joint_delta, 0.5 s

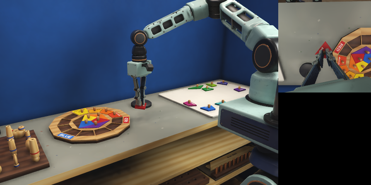R joints 20 60 67 99 -62 66 52, 498 204 92, 0 -1 -100, -25 97 -1, 11. Torso joints 359. Base. Camera -357 744 448, 81 -51 -30, -53 -85 -2

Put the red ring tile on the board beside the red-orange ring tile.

R339573476348479534450489 B500500500
